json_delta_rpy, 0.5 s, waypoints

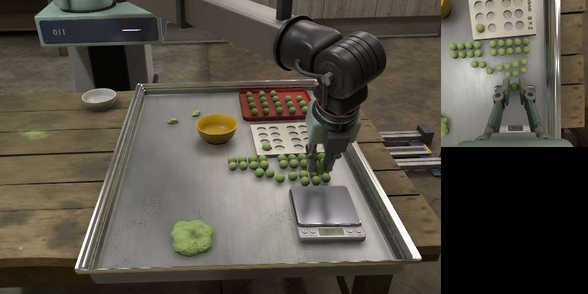R 756 535 67, -36 1 -93, 3 100 0, 17. Camera 1375 340 494, -85 3 -53, 4 100 -2

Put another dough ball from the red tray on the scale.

{"arm": {"position": {"x": 59.1, "y": -2.1, "z": -21.6}, "rotation": {"roll": 0.1, "pitch": -0.3, "yaw": 7.9}, "grip": 0.16}}
